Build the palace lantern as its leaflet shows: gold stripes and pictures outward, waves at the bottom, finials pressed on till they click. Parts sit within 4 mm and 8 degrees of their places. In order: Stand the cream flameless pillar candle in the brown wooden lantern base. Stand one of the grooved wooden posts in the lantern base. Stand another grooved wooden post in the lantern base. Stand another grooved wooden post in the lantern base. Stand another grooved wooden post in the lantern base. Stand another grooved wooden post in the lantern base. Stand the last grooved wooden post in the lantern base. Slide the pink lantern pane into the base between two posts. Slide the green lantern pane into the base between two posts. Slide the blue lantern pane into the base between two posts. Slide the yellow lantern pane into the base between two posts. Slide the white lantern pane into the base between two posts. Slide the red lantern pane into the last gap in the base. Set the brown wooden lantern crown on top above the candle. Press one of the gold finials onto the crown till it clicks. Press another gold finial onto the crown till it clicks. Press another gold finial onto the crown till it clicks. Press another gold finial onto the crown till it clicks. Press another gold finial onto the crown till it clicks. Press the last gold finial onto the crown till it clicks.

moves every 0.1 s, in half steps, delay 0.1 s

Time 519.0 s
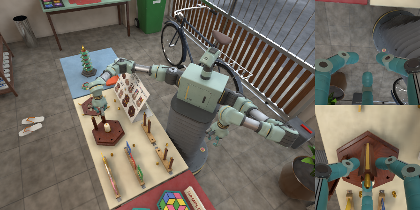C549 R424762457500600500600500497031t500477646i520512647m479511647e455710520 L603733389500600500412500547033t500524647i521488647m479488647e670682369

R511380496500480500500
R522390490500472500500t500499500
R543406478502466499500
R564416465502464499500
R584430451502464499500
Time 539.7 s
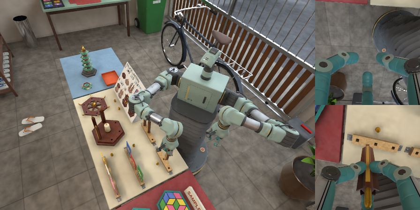C549 R537754382500600500478500598008t500490645i510506646m488507646e489705430 L604733389500600500412500547033t500524647i521488647m479488647e670682370

R413448575500460500500e427464578
R408456573500460500500
R404464570502462499500
R402470569502462499500
R396476564503462501500
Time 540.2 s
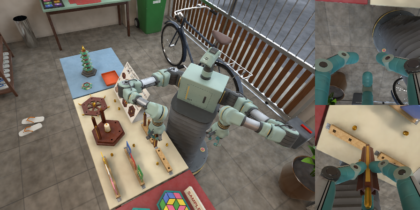C549 R519744397500600499452501588008t500490645i510506646m488507646e472697448 L604733389500600500412500547033t500524647i521488647m479488647e670682370

R393480561501462502500
R391486556500462500500
R389490552500462500500
R387496546500460500500
R385498541501460502500t499523485m530481474
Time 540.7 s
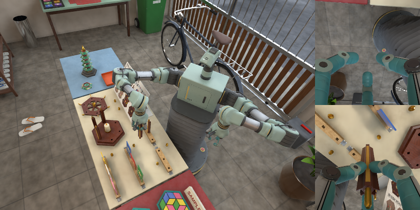C549 R492740411500600500426501567008t500490645i510506646m488507646e461692471 L603733389500600500412500547033t500524647i521488647m479488647e670682370

R385504536501460502500
R383510531501462502500
R384518526500462500500
R384526522500462500500
R389536516501460502500
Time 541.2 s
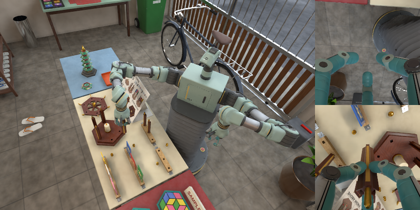C549 R465743419501600500409501542008t500490645i510506646m488507646e457692487 L603733389500600500412500547033t500524647i521488647m479488647e670682369

R395544509499460503500
R414552504499460503500
R437554502501462502500
R464554501501466502500
R485550499500472500500
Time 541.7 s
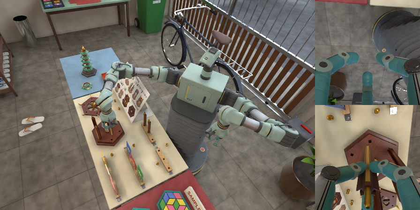C549 R445755420500600500401500513008t500490645i510506645m488507646e456697490 L603733389500600500412500547033t500524647i521488647m479488647e670682369

R498534501498484501500
hold
R503500501
hold
hold
hold
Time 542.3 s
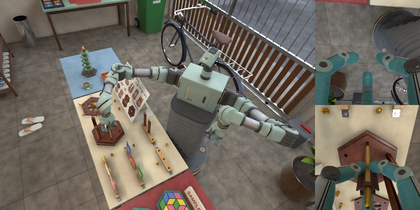C549 R443761420500600500400500503008t500490645i510506645m488507646e455700490 L603733389500600500412500547033t500524647i521488647m479488647e670682370

hold
R504496500
Rt499523486m530480475
R504496500
hold
Rt499523485m530481474
hold
R503498501t499523485
R503502501t499523485
R505506502t499523485
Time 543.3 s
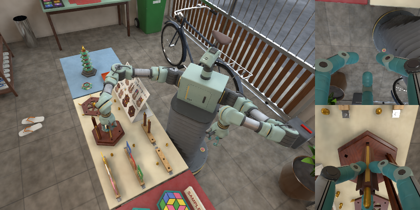C549 R444761420500600500400500503008t500489646i509506645m488507646e455700490 L603733389500600500412500547033t500524647i521488647m479488647e670682369

R505510502t499523485i472484477
R503510503t499523485
R503510501t499523485
R503510501t499523485
R503510501t499523485
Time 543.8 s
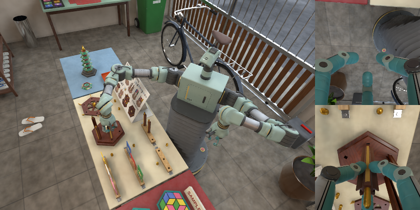C549 R444763420500600500400500503008t500489646i510506645m488507646e455701490 L603733389500600500412500547033t500524647i521488647m479488647e670682369

R503510503t499523485
R503510503t498523485
R503510501t498523486i473485478
R503510501t498523486
R503510501t498523485
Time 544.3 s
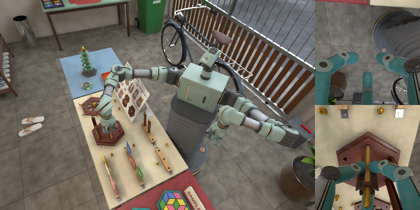C549 R444766420500600500400500503008t500489646i510506645m488507646e455703490 L603733389500600500412500547033t500524647i521488647m479488647e670682369

R503510501t498523485
R501510502t498523485
R503510501t498523485
R503506501t498523485
R503502501t498523485
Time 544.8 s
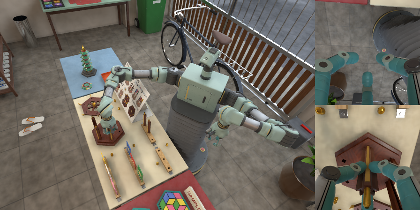C549 R444769420500600500400500503008t500489646i510506645m488507646e455704490 L603733389500600500412500547033t500524647i521488647m479488647e670682369

Rt498523485
Rt498523485
Rt498523485
Rt498521487i475486481m528482477
Rt499510495i488493493m514491492
R501500504t500499500i500500501m500500501
Rt500498500i501501500m499501500
R501500504t500497500i502501500m498501500
Rt500497500i503502499m497501499
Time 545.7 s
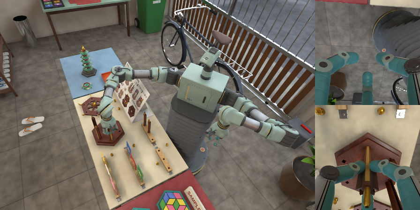C549 R444769420500600499400500503012t500487646i511506646m486508647e455704490 L603733389500600500412500547033t500524647i521488647m479488647e670682369

Rt500491500i508505500m493504500
R503496501t500491500i508505500m493504500
Rm496503500
Rm499501500
R503492501
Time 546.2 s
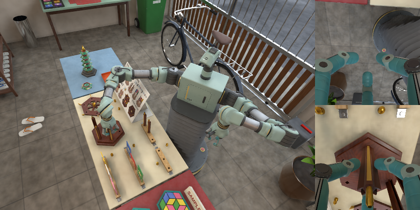C549 R444770420500600500400500503030t500477646i519511646m479512646e455705490 L603733389500600500412500547033t500524647i521488647m479488647e670682370

R503466501i500500501
R503434501
R502402499
R500384500t500503500i497498500m503498500
R496376500t500503499i495497498m504498498
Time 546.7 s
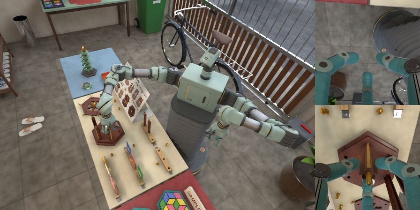C549 R444760420500600499400500503031t500477646i520512647m480512646e455700490 L603733389500600500412500547033t500524647i521488647m479488647e670682370

R493378498t500511496i485491493m514492494
R488390496t500501500i497498499m502499499
R486410497t500507497i490495495m509495496
R489442498t500496503i507504504m494503504
R494470500t500501500i499499500m502499500
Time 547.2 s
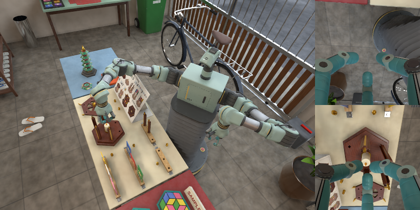C549 R442735419500600499400500503014t500483644i511506643m487507643e458687487 L603733389500600500412500547033t500524647i521488647m479488647e670682370

R498486501t500495503i508504504m494504504
R498492501m496502502
R500496500i505503502
hold
R501500502
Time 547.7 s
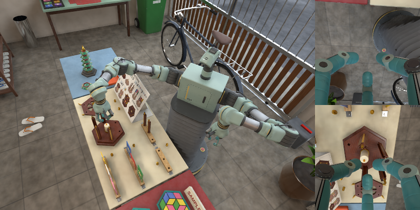C549 R440731419500600499400500503023t500480647i516509646m483509647e459684486 L603733389500600500412500547033t500524647i521488647m479488647e670682369

hold
hold
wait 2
B500500496
B500500488
B500500479
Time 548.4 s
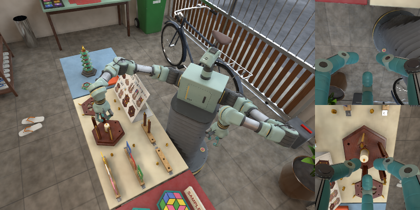C549 R440732419500600500400500504024t500480647i517510647m483510647e459685487 L603733389500600500412500547033t500524647i521488647m479488647e670682369

B500500471
B499500464
B499500456
B500500449
R503496501 B500500442
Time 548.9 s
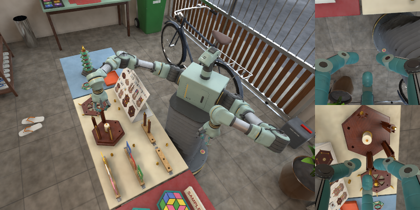C549 R433732442500600500402500517024t500480647i517510647m483510647e460685503 L590733389500600500419500559033t500524647i521488647m479488647e656682362

B499500436
B499500431
B499500426
B499500422
B500500419
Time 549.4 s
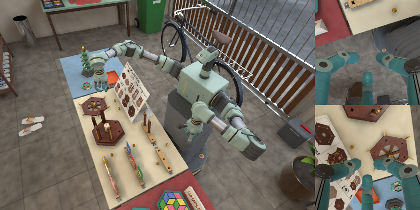C549 R427732485500600500409500542024t500480647i517510647m483510647e469685536 L566733395500600500437500577033t500524647i521488647m479488647e625682352

B500500418
R502498499502500499500 B499500417
B499500416
B499500417
R504496500 B499500419
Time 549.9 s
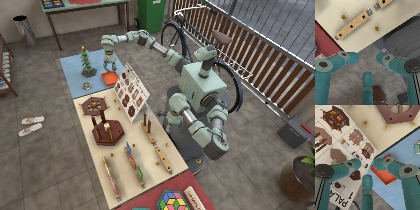C549 R435732537500600500426500567024t500480647i517510647m483510647e490684572 L540733409500600500463500593033t500524647i521488647m479488647e583682350

B499500421
B500500424
B500500428
B499500433
B499500438
